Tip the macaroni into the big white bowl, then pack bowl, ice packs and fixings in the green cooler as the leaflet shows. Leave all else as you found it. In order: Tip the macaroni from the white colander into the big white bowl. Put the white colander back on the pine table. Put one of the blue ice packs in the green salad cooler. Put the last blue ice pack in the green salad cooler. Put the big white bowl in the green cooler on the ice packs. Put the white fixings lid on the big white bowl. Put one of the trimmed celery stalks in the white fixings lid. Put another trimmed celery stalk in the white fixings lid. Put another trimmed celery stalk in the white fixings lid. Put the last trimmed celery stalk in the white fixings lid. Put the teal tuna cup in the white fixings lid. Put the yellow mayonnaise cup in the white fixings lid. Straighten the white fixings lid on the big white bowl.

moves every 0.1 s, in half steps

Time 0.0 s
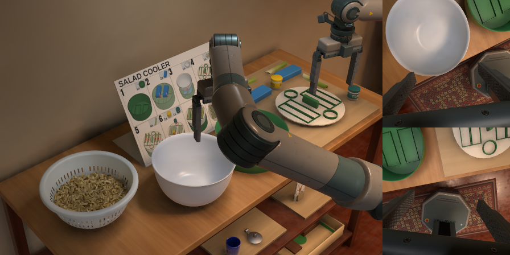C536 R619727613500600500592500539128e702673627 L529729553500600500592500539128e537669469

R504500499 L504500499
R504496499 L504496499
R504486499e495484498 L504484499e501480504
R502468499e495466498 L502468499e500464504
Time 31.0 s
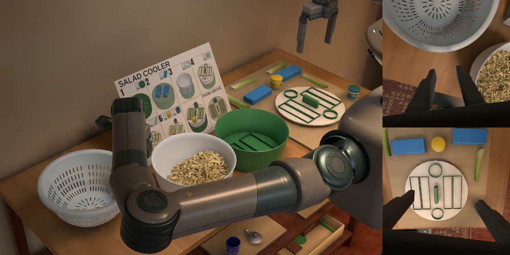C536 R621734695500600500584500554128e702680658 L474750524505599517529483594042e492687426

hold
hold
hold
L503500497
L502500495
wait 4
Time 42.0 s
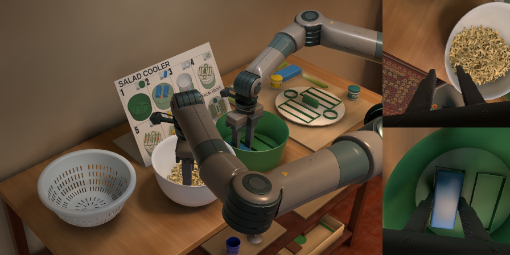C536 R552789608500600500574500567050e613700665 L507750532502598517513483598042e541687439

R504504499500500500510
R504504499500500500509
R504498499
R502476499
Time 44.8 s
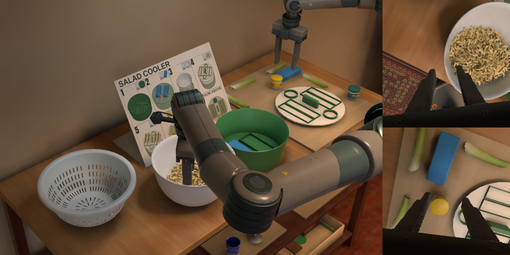C536 R604769724500600499577499436065e690690706 L507750533502599517513483598042e541687439

R550512603502536499500
R539508581502528499500
R529506560502522499500
R519504533
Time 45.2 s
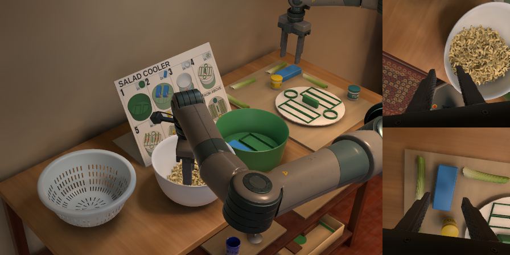C536 R611771738500600499565499424065e694693707 L507750533502599517513483598042e541687439

R509502514
Re456502497
hold
hold
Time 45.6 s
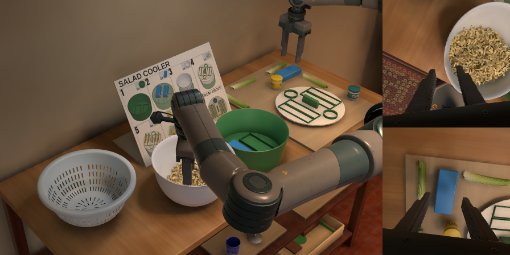C536 R611771740500600500564499424065e694692707 L507750533502599517513483598042e541687439

hold
R500514496
R500532496502502499500
R499550496
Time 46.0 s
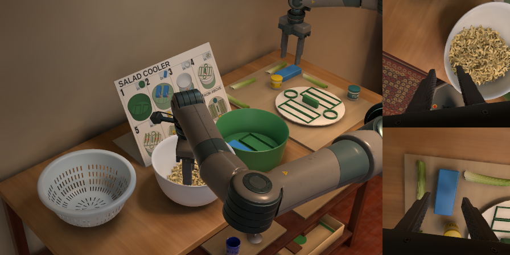C536 R611774739501600500564500423065e693693707 L507750533502599517513483598042e541687439

R498560494
R499560496501500502500
R500554496
R501542497
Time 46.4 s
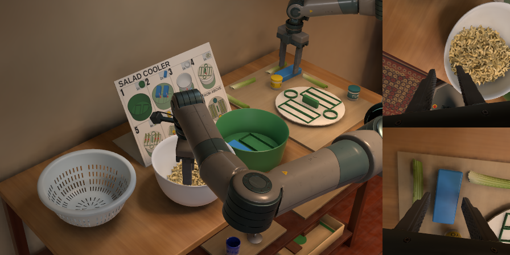C536 R610784739500600500564500423065e692697707 L507750533502599517513483598042e541687439

R502534495
R502520495
R503510497500500500460
R501502497500500500460
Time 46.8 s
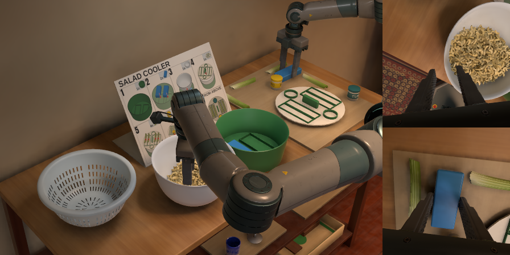C536 R610788739500600500564500423050e692699707 L507750533502599517513483598042e541687439

R501500497500500500460
R501500497500500500490
R503496497500500500490
R503480497500500500490
R500456496
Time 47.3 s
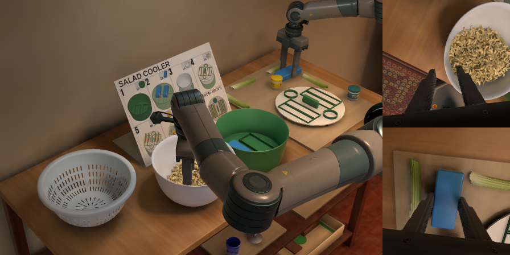C536 R611786739500600500564500423050e692699707 L507750533502599517513483598042e541687439

R500424494
R497404482502494499500
R482410447502480499500
R467434406500462500500e451470495
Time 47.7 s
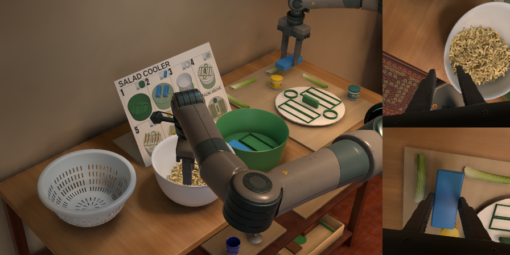C536 R609772735500600501569501428050e694693707 L507750533502599517513483598042e541687439

R455460376499450498500
R452474360499446498500
R450478356499446498500
R449480354497446499500
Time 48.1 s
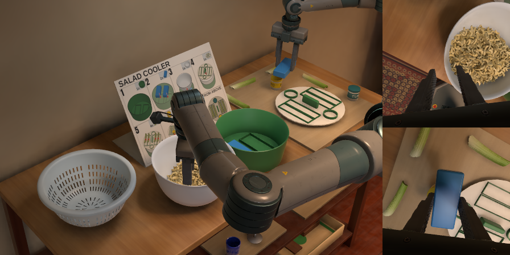C536 R600767712500600501588500453050e690689706 L507750533502599517513483598042e541687439

R449480354497444499500
R449482354498444501500e404494485
R449482354498444501500e399492481
R448482357498446501500e397490477
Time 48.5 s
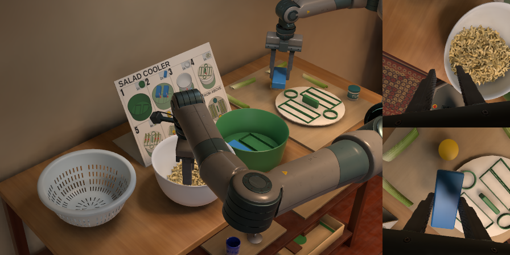C536 R591763687500600501599500485050e679686704 L507750533502599517513483598042e541687439

R448482357500446500500e389494471
R448482357500446500500e387492466
R450484356500444500500
R449486354497444499500
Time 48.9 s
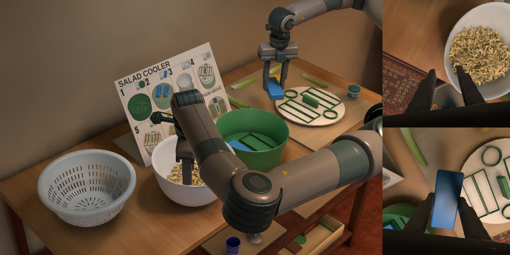C536 R582761663500600501598500518050e663683699 L507750533502599517513483598042e541687439

R449490354497446499500
R450496356498446501500
R453498364500448500500e387506438
R457500375500452500500
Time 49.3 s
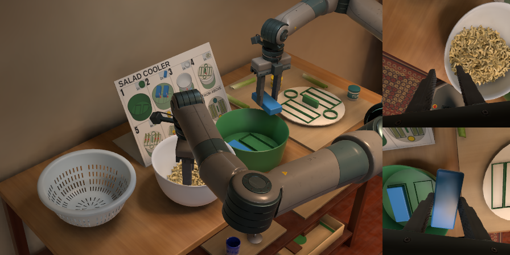C536 R573760639501600501587499549050e644682690 L507750533502599517513483598042e541687439

R464500392500458500500
R470502409498464501500
R478506431498474501500 L504500499
R484508453498482501500
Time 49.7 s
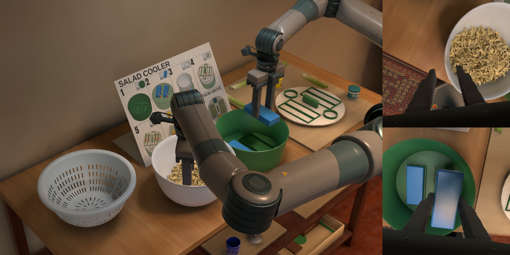C536 R568760624501600500576499565050e631682681 L507750532502599517513483598042e541687439

R491506471
hold
hold
R504500499501500502500
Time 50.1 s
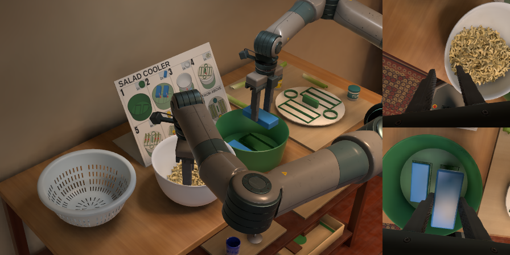C536 R567761621500600500574500567050e628682679 L507750533502599517513483598042e541687439

hold
hold
R504520499
R504542499
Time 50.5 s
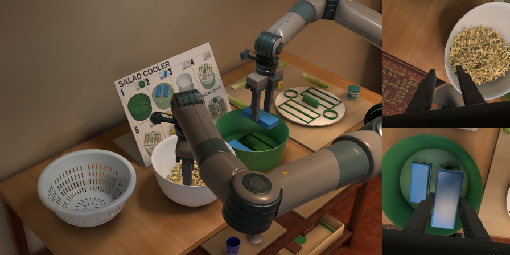C536 R567762622500600500574500567050e629683680 L507750532502598517513483598042e541687439

R504568500
R504584500
R504590500e489564500
R506588500
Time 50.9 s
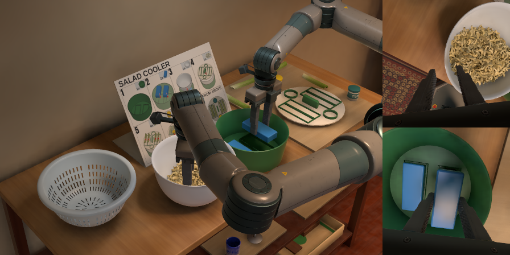C536 R567777622500600500574500567050e627691680 L507750533502599517513483598042e541687439

R504574499
R504562499
R504548499
R504538499
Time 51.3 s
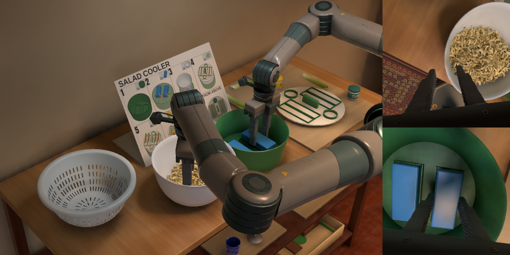C536 R568787622500600500574500567050e627698680 L507750532502599517513483598042e541687439

R504522499
hold
hold
hold
R502504499502500499510
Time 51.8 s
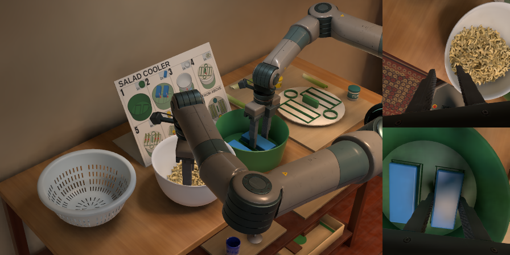C536 R568789622500600500574500567050e627700680 L507750532502598517513483598042e541687439

R502504499502500499509
hold
hold
R503490497
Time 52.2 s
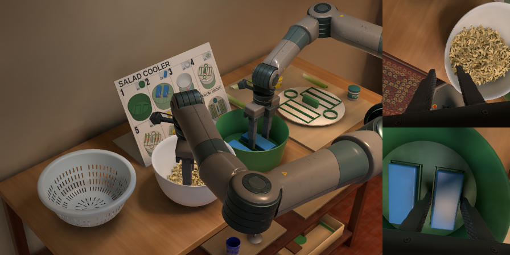C536 R568789622500600501574499567059e626700680 L507750533502599517513483598042e541687439

R503470497
R501440497
R502412499
R508392505500500500482
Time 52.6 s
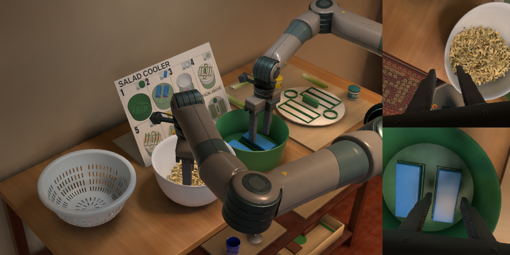C536 R568781622500600501574499567059e627694680 L507750533502599517513483598042e541687439

R521382516
R542396538e551444532
R570430566
R592466591
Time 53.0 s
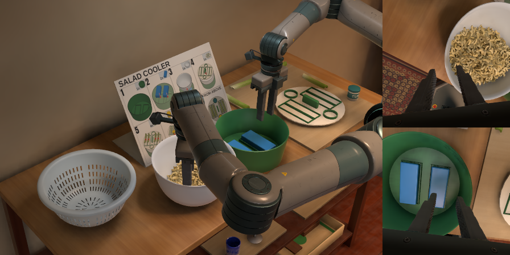C536 R573763628500600501574500567041e636683685 L507750532502598517513483598042e541687439

R605490604
R609500607
R608506605e630520562
R608510605e634524554
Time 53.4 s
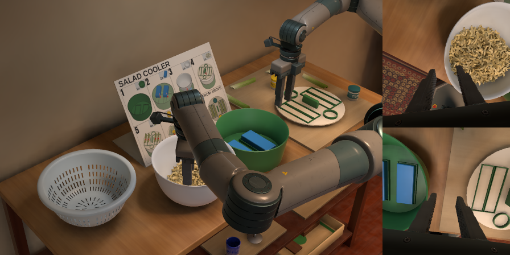C536 R591762646499600500574500567041e659684698 L507750533502598517513483598042e541687439

R608514605e635528545
R605516604499500498500e630528534
R599518597
R589514588
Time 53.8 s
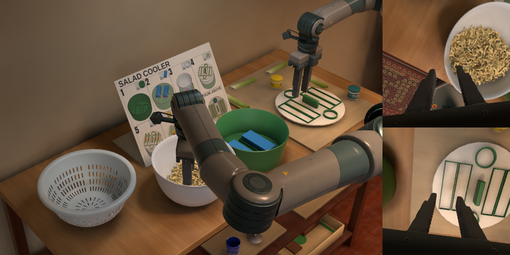C536 R609764665500600500574501567041e685687705 L507750533502598517513483598042e541687439

R579512575
R566510561
R550508547
R533506530
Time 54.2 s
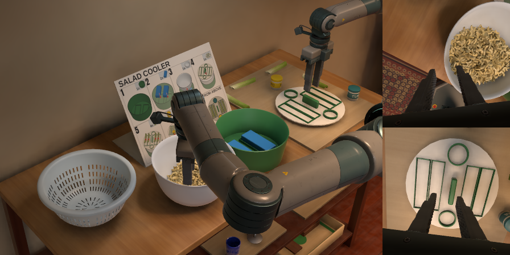C536 R621766677500600500574501567041e703691706 L507750533502598517513483598042e541687439

R518504514
hold
R502500499
hold
hold
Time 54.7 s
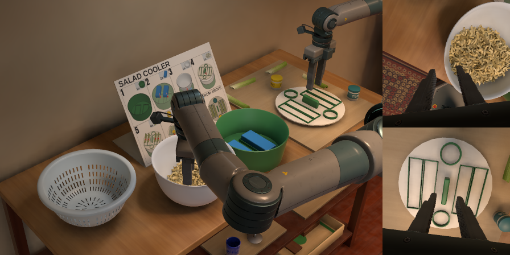C536 R623766679500600500574500567041e706691706 L507750533502599517513483598042e541687439

hold
L502516499500500500497
L502534499
L501554502
L501564504
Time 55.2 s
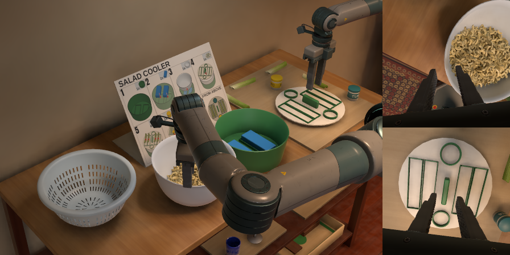C536 R623766679500600500574500567041e706691706 L507754533502599517513483598039e541688439

L503568507
L504568509
L504566509
L503564507
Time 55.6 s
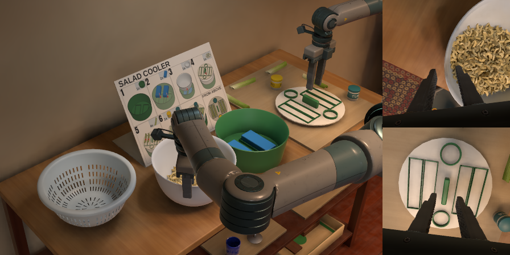C536 R623766679500600500574500567041e706691706 L507766535502599517513483598039e539690441

L504554505
L503542503
L503524501
hold
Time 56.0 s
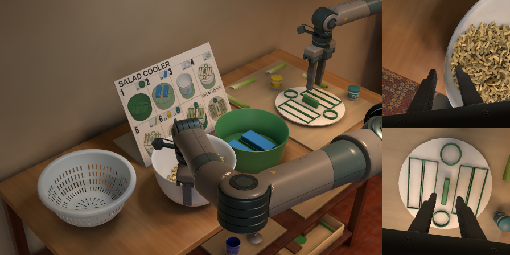C536 R623766679500600500574500567041e706691706 L507774536502599517513483598039e538692443

hold
hold
L500500496502500499461
hold
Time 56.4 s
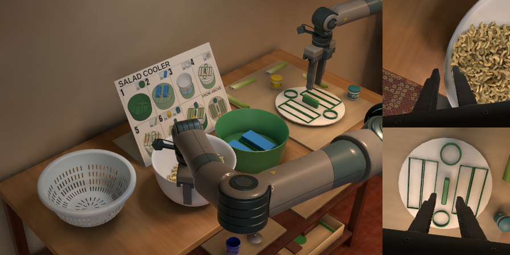C536 R623766679500600500574500567041e706691706 L507774537502598517513482598012e538692443

hold
hold
L503492497
L503474497503502501500
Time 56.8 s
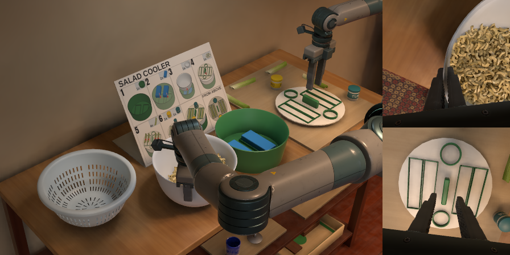C536 R623766679500600500574500567041e706691706 L507774537502598518512482598006e538692443

L504444500
L508416505506500500500
L519388521
L530366527
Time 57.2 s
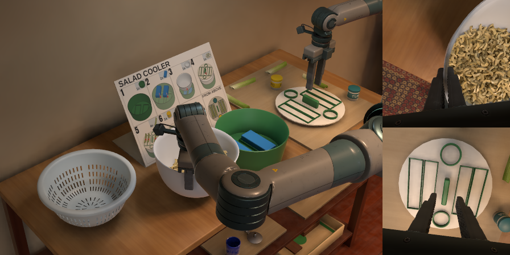C536 R623766679500600500574500567041e706691706 L508761538501599516512484598006e538689443

L541370536
L553386550
L568418568e471450560
L582450580e466450575
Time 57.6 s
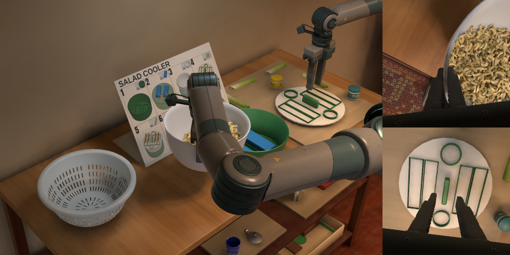C536 R623766679500600500574500567041e706691706 L517744546500599516512484598006e536682447

L591476588e463456584
L594490591e462462591
L596496590e464464597
L596496590e466466603
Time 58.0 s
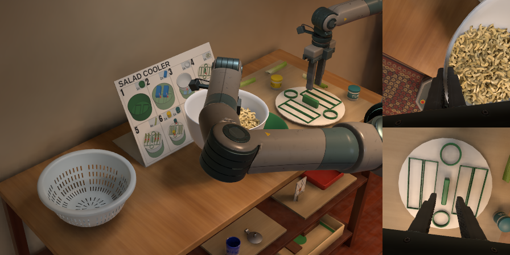C536 R623766679500600500574500567041e706691706 L532743562500599516512484598006e531673461

L596496590e469468606
L594496591e472472613
L588498586e477476609
L580498577e482484601
